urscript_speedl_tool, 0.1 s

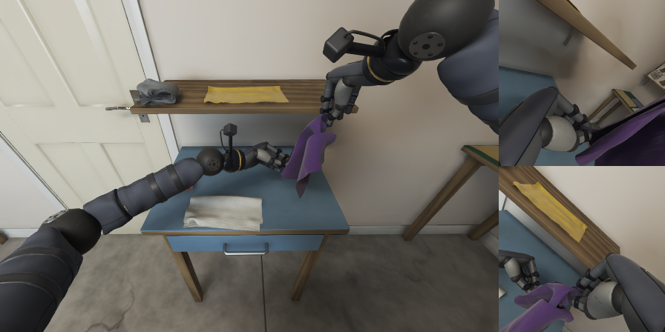R 174 176 400, -2 98 20, -14 -20 97, 1, tips 15 37 125, 21 53 126, 4 54 126, -13 47 121, -28 48 109. L 111 338 450, 93 28 -24, -25 0 -97, 0, tips 14 -38 125, 21 -51 126, 4 -48 126, -13 -47 122, -27 -49 109. Base. Head 0 38. Camera 1329, 0 62 79, 100 0 0

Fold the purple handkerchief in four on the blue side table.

speedl(in_tool([0.000, 0.000, 0.000, 0.00, 0.00, 0.00]), a=5) # right
rq_move(255) # right
set_thumb([0.000, 0.000, 0.000]) # right
set_index([0.000, 0.000, 0.000]) # right
set_middle([0.000, 0.000, 0.000]) # right
set_ring([0.000, 0.000, 0.000]) # right
set_little([0.000, 0.000, 0.000]) # right
speedl(in_tool([0.000, 0.011, 0.003, 0.00, 0.00, 0.00]), a=5) # left
rq_move(255) # left
set_thumb([0.000, 0.000, 0.000]) # left
set_index([0.000, 0.000, 0.000]) # left
set_middle([0.000, 0.000, 0.000]) # left
set_ring([0.000, 0.000, 0.000]) # left
set_little([0.000, 0.000, 0.000]) # left
set_base([0.000, 0.000, 0.00])
set_head([0.00, 0.00])
